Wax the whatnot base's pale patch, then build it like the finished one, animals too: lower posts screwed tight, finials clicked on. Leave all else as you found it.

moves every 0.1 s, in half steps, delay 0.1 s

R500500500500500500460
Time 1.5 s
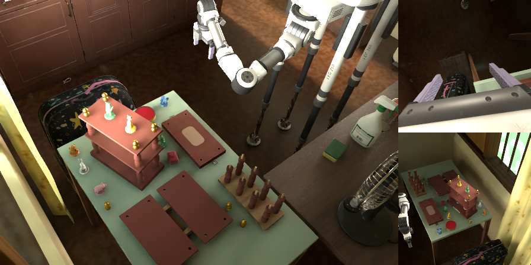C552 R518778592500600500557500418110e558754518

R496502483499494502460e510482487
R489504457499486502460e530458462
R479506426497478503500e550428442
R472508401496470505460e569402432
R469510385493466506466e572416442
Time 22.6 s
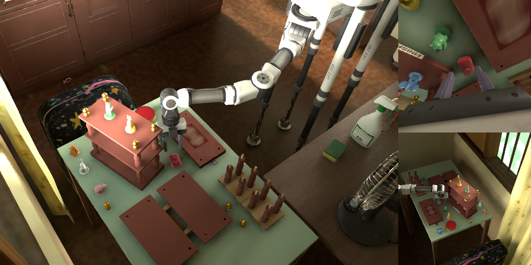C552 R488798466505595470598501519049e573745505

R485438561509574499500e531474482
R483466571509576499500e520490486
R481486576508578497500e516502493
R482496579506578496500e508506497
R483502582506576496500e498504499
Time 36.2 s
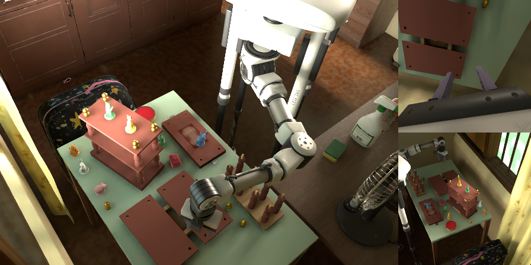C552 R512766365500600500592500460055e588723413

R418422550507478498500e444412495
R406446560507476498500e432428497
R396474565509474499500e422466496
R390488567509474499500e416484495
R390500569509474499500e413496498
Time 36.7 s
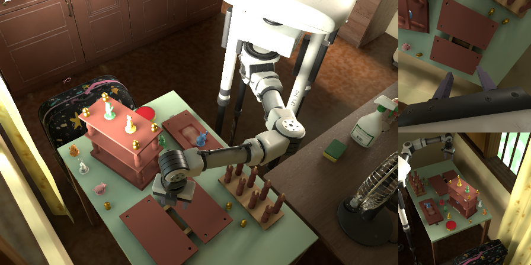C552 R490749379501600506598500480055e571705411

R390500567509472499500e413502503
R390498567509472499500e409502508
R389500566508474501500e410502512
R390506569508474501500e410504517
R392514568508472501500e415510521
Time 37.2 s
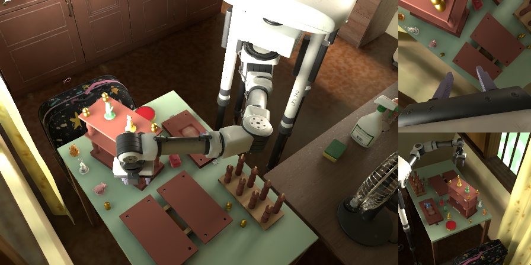C552 R461749397500599515600500505055e547705413

R397536561507470503500e424524520
R406560556509468504500e435538518
R424586546509470504500e453558512
R441606535509472504517
R454616525509472505500
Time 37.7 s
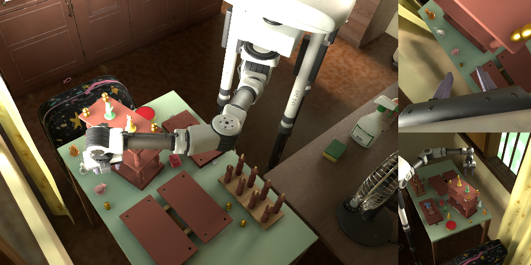C552 R435761413494597521595499532055e528713418

R459620523507472505500
R462620522507472505500e486564509
R464616520507476505500e482556512
R474592518503484503500e489550513
R484564513501492503500e492536510
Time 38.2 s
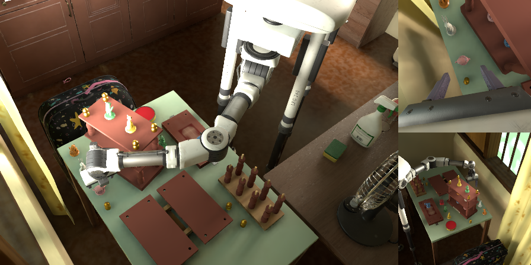C552 R424792420484595526584499554072e523731420

R493530508
R499510504
R500500500
hold
R498502499
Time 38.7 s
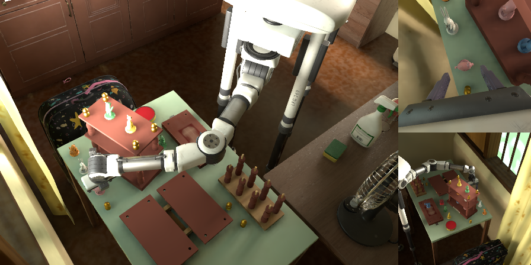C552 R422801422482595526582500557072e522736422

R494524504
R487546510
R486558514
R489556513498502499500
R495536509
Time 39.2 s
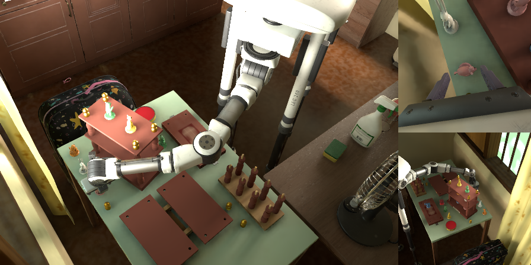C552 R420811424482595526582500557072e519740424

R499512504500500500500
hold
R500498500500500500460
R500500500500500500460
R500500500500500500460
hold
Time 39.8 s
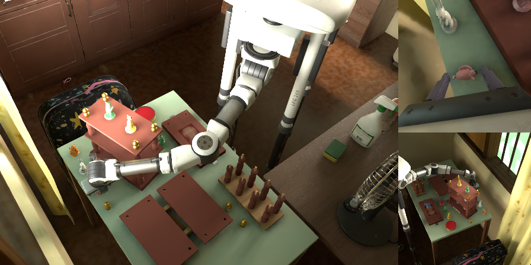C552 R419814425483595526583500556072e517743426

R500500500500500500460
R500500500500500500460
R500500500500500500490
R500500500500500500490
R500500500500500500490
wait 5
R500486500
R500470500e503478493
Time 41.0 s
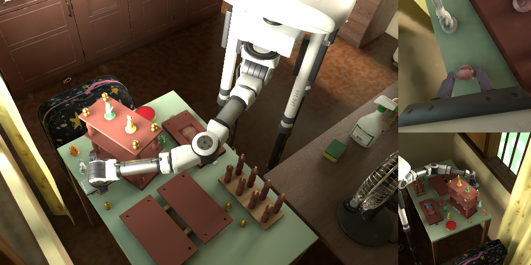C552 R419814425483595526583500556048e517743426

R500442500
R504422495
R520424469500494500500
R542440441500488500500
R557464419500482500500e560478467
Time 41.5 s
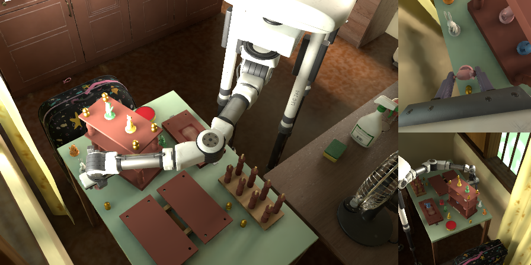C552 R422797420482595524581500559048e521735422

R563482409500480500500e556488470
R565490405501480498500e558490477
R563494409501480498500e554496482
R552494426500484500500e540496485
R537496450500490500500
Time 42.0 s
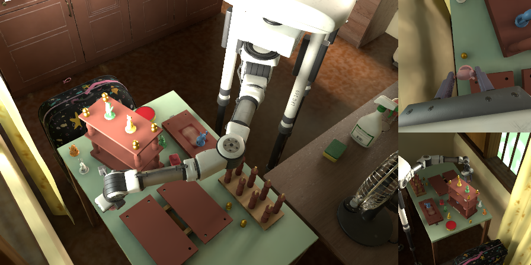C552 R438793397478595521569500572048e536732415

R518498475
R505500491500498500500
hold
hold
B499500500
R500500500 B492501503
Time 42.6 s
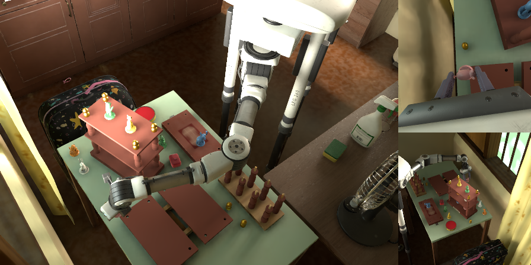C552 R442792392477595521567500575048e539732414

B480503509
B466506515
B453508520
B444509524
B440509526
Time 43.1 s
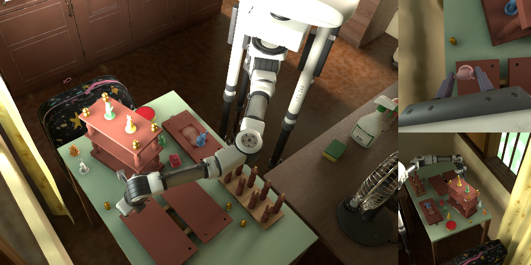C552 R456793396476595520564500577048e553732422

B439509526
B442508525
B448507523
B458506519
B471505513
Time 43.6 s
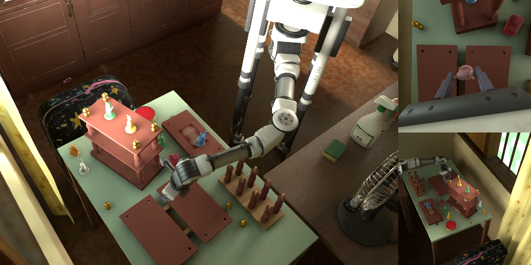C552 R490792410474595517556500583048e584732445

B486503507
hold
hold
hold
hold
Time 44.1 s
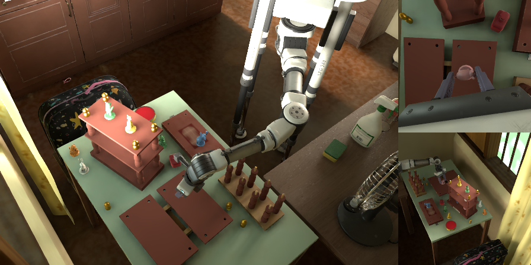C552 R498793413474595517554500584048e591732451

hold
hold
R499496502
R499472513500502500500
R502450529500504500500
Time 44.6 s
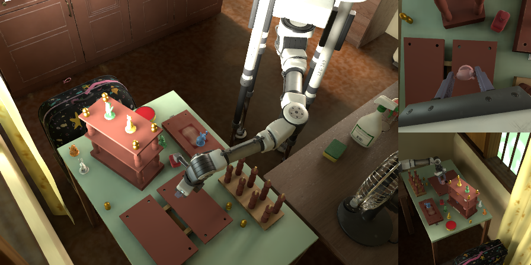C552 R498792414474595517554500584048e591731451

R503450565500508500500
R503464602500510500500e543484495
R504482624501512498500e544488498
R503494630503512499500e530496499
R503500632503512499500e522504500
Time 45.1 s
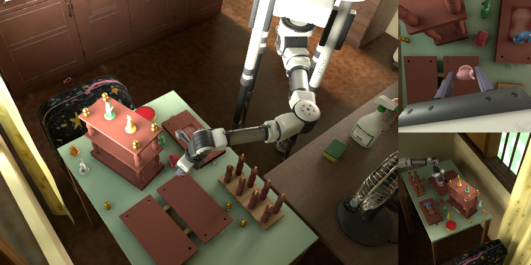C552 R499782433475595518560501580048e600727450

R503500632502512501500e517502500
R503502632502512501500e506504500
R503500630500512500500e496500500
R503502632501512498500e487500499
R503504630503512499500e474500501
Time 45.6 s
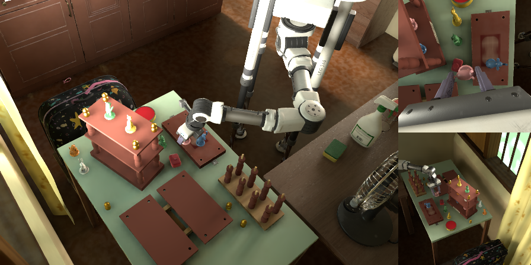C552 R500782468477595520568501573048e604727450

R501518625502512501500e470508501
R504540613500514500500e467518502
R503576581500514500500e470538506
R501602548502512501500e482552508
R502594522502508501500
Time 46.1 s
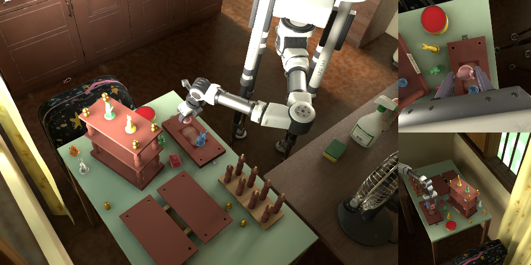C552 R501794499480595523577500564048e596734451

R501568509
R501542503
R500524500
R501512498
hold
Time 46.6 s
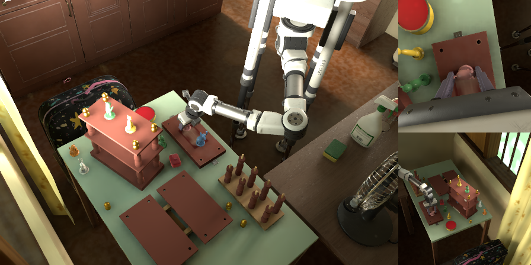C552 R501807502481595525579500562048e595740452

hold
R500504500
R500502500498500499519
hold
R500500500
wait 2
